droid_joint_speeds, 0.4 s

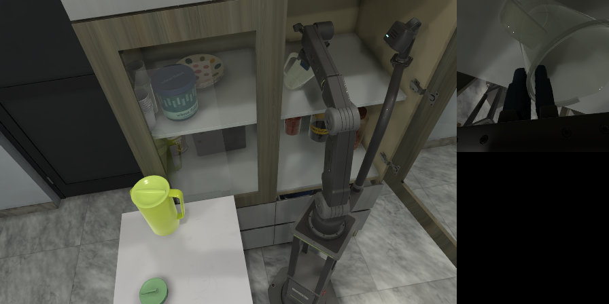R joints 44 7 72 3 75 146, 300 -346 631, 34 -26 -90, -21 -96 19, 9. Camera -121 599 1315, 45 -49 -75, -80 -60 -8

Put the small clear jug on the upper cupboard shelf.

[0.00, 0.00, 0.02, 0.00, -0.02, 0.00, 0.67]
